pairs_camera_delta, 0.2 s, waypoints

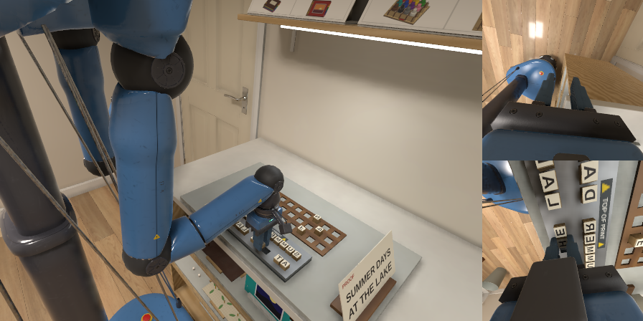R 59 240 807, -5 86 51, 75 -30 58, 19. L -468 -41 1180, -4 86 50, 75 -31 59, 34. Base. Camera 1502, 4 -86 -51

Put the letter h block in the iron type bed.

R: position x=+0 y=+0 z=+0 rotation rx=+0.1 ry=-0.1 rz=+0.0 grip=+15 | L: position x=+0 y=+0 z=+0 | base forward=+0 left=+0 turn_left=+0.0
